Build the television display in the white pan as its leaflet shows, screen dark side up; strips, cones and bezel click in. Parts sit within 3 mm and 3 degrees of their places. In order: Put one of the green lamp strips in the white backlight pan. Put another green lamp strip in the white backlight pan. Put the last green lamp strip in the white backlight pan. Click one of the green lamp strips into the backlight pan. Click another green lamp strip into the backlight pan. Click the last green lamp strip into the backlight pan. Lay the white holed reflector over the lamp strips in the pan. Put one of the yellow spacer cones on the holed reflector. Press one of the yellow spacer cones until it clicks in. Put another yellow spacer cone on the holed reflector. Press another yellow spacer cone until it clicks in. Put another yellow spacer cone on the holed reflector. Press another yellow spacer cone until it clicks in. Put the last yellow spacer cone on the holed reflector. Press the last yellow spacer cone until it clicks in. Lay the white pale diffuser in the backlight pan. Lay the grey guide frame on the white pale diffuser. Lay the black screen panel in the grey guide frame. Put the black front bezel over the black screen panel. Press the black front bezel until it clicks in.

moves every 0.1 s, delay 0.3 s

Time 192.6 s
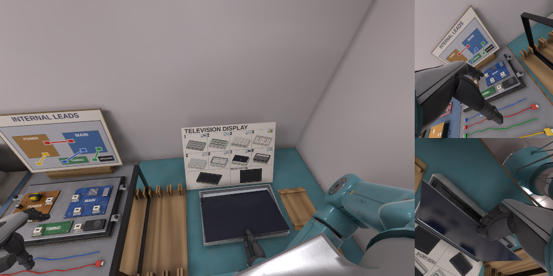C545 R537669296487527595500596472000t516541624i522553626m506554625e586594294 L388626283500600500534500406096t515512623i521394624m504394625e395594190 E480545

hold
hold
R500499500499500500500
hold
R500500500
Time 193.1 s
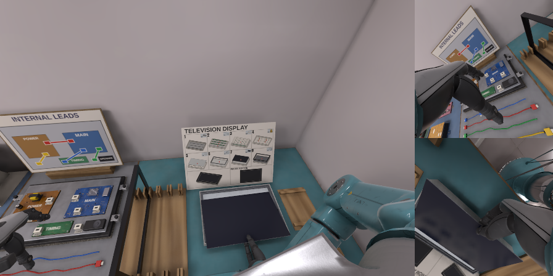C545 R537672294488533593504594467000t516542624i522554626m506554625e585595294 L388626283500600500534500406096t515512623i521394624m504394625e395594190 E480545

hold
hold
Rt503525488m499489494
R500498500501500500500
R500493502503501500500
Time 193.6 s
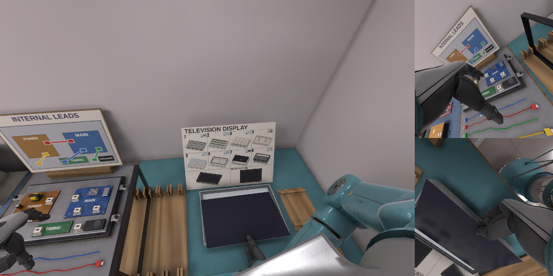C545 R537672294488534593504594466000t516542624i522554626m506554625e585595294 L388626283500600500534500406096t515512623i521394624m504394625e395594190 E480545

R499487504506502500500
R499483506507502501500
R499482506508502501500
R499482507508501501500e498499503
R499483507507500501500t502525488
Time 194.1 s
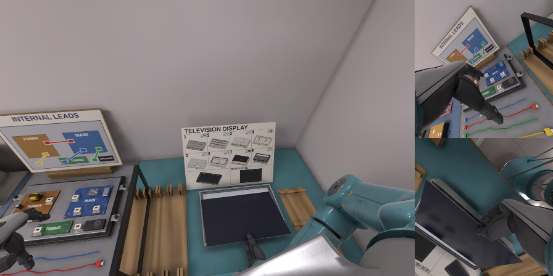C545 R537669295489530595504595470000t516542624i522554626m506554625e585595294 L388626283500600500534500406096t515512623i521394624m504394625e395594190 E480545

R499484508506500501500
R499485508505500500500
R499486507504500500500
R499487507504501500500e505498499
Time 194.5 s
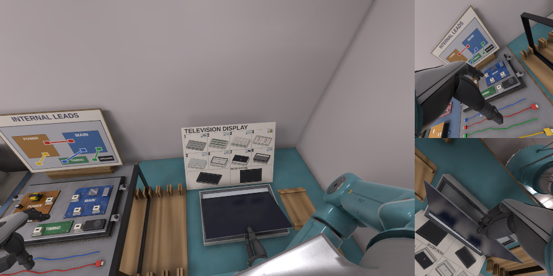C545 R537661298490520597502598480000t516541624i522554626m506554625e585594295 L388626283500600500534500406096t515512623i521394624m504394625e395594190 E480545

R499487507504500500500e507498497
R500489506503500500500e507498498
R500493503502500501500
hold
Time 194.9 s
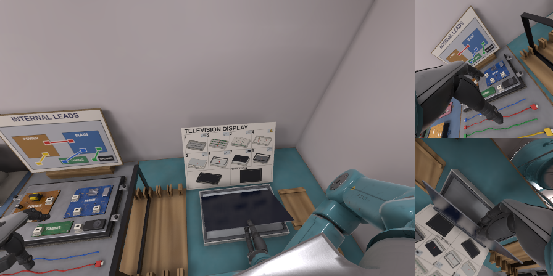C545 R536655301490515598502599485000t516540624i522553626m506554625e587593296 L388626283500600500534500406096t515512623i521394624m504394625e395594190 E480545

R500499500502500500500t501527487m500490495
hold
hold
hold
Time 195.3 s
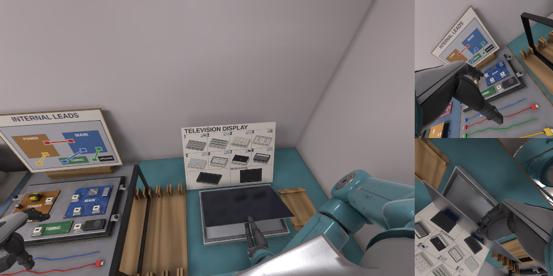C545 R536652302490513599501599487000t516540624i522553626m506554625e589592295 L388626283500600500534500406096t515512623i521394624m504394625e395594190 E480545

hold
hold
hold
R499502502
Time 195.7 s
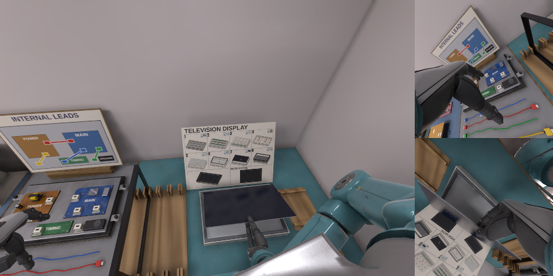C545 R536652303490512599501599488000t515540624i522553626m507554625e589592295 L388626283500600500534500406096t515512623i521394624m504394625e395594190 E480545

R499505504i498485494m498490496
R498506505
R498507504
R499507503
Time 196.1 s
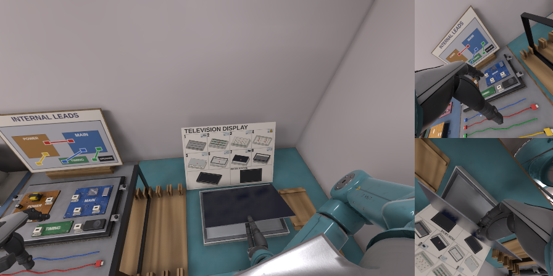C545 R536652303490512599501599488000t515540624i522553626m507554625e589592295 L388626283500600500534500406096t515512623i521394624m504394625e395594190 E480545

R500507501
R500507500
R500508500
R500508500
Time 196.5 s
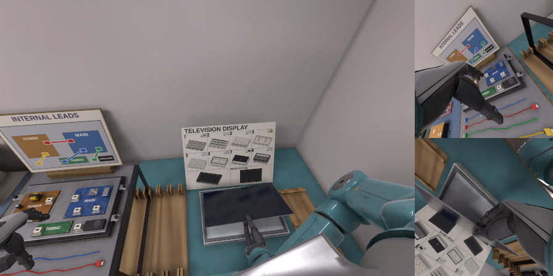C545 R536655305490512599501599488000t515540624i525552626m507554625e588592295 L388626283500600500534500406096t515512623i521394624m504394625e395594190 E480545

R500507500
R500504500
hold
hold
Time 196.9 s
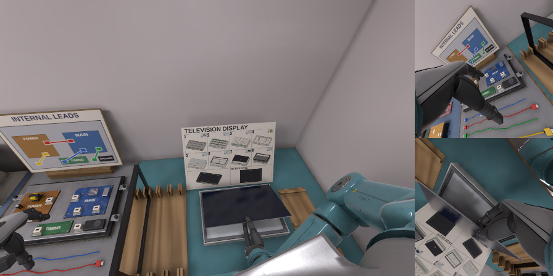C545 R536659305490512599501599488000t516540625i525552626m506553625e587594295 L388626283500600500534500406096t515512623i521394624m504394625e395594190 E480545

hold
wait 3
R501505497502500500500
R502510493503500500500
R502512489499500500500
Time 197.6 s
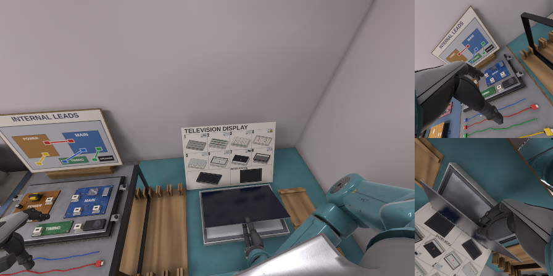C545 R536660305490512599501599488000t516540625i525552626m506553625e587594294 L388626283500600500534500406096t515512623i521394624m504394625e395594190 E480545

R502512486493500499500
R502513484489500499500
R502514484487500499500t501528487i495484493
R502512486487500499500
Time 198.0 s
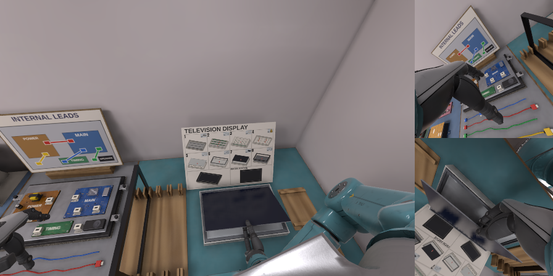C545 R536663302490511599500599489000t516540624i525552626m506553625e586596292 L388626283500600500534500406096t515512623i521394624m504394625e395594190 E480545

R501510489489500499500
R500506494494500499500i491484492m499491495
hold
R500500499
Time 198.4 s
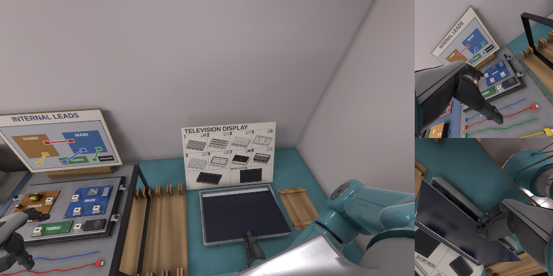C545 R537670295490529595502596471000t517540624i528552626m506553625e587596292 L388626283500600500534500406096t515512623i521394624m504394625e395594190 E480545

hold
Rt502525489i497483493m499489494
hold
hold
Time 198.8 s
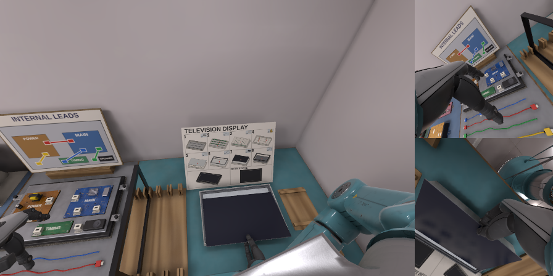C545 R537672294490534594502594466000t515542624i522554626m506554626e587596292 L388626283500600500534500406096t515512623i521394624m504394625e395594190 E480545

R501504499499500500500
R502508499498500500500i497482492m500487493
R502510498498500500500
R501511498497500500500t502518492i499485494m500490495
R500507498t502506498i504494498m500497498
Rt502500500i503500500m500501500
